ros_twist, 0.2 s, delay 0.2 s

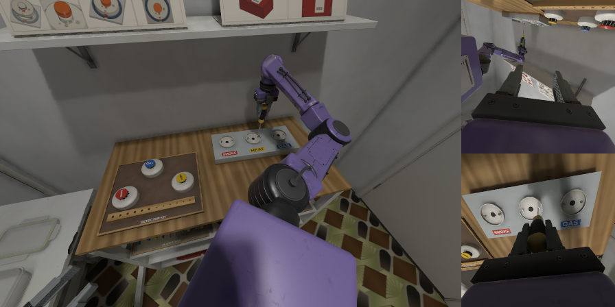R 243 -707 212, 2 -1 -100, -76 -65 -1, 30. L 395 83 194, 0 -100 -6, 100 0 0, 60. Base. Head -62 49. Camera 84 -67 648, 30 -58 -75, -89 -46 0

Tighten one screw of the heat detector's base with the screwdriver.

right_twist: {linear: {x: -0.006, y: 0.002, z: 0.000}, angular: {x: 0.02, y: 0.01, z: -1.74}}
right_gripper: {position: 0.020}
left_twist: {linear: {x: 0.000, y: 0.000, z: 0.000}, angular: {x: 0.00, y: 0.00, z: 0.00}}
left_gripper: {position: 0.060}
cmd_vel: {linear: {x: 0.000, y: 0.000}, angular: {z: 0.00}}
head: {pan: 0.00, tilt: 0.00}
